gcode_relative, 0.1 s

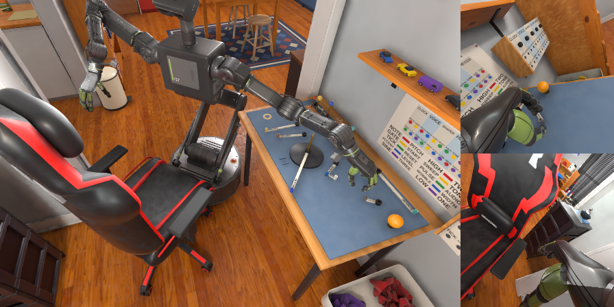R 380 -289 910, 0 0 -100, 100 0 0, 96, tips 15 -12 123, 21 106 124, 4 106 125, -13 107 122, -28 104 102. L 256 878 807, 10 16 -98, -16 -97 -18, 26, tips 15 -26 124, 23 -67 125, 6 -67 125, -10 -40 66, -21 -39 59. Base. Camera 971 679 1604, -60 -30 -74, -44 90 -1

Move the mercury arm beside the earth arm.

T2 G91 G1 X-7.0 Y13.2 Z-7.0 A0.8 B-0.4 C3.9 S26.2
